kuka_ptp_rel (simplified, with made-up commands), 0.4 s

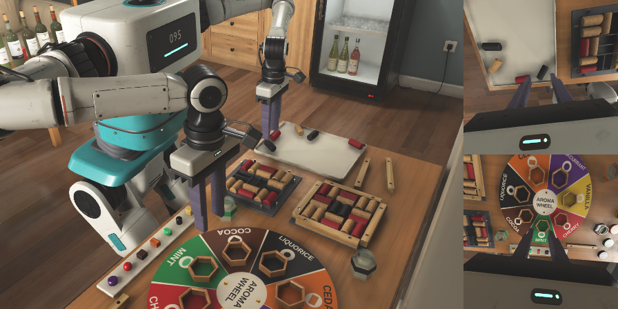R joints 119 64 -116 116 -78 86 -122, 400 -300 167, 0 0 -100, -17 -99 0, 40. L joints 102 59 -116 134 -96 74 71, 318 220 63, 0 -2 -100, -6 -100 2, 52. Torso joints 292. Base. Camera 688 -774 668, -38 75 -55, 89 45 -1

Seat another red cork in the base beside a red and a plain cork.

L: PTP_REL {A1 -0.08, A2 10.95, A3 -1.75, A4 -0.08, A5 -2.48, A6 1.08, A7 -10.22}
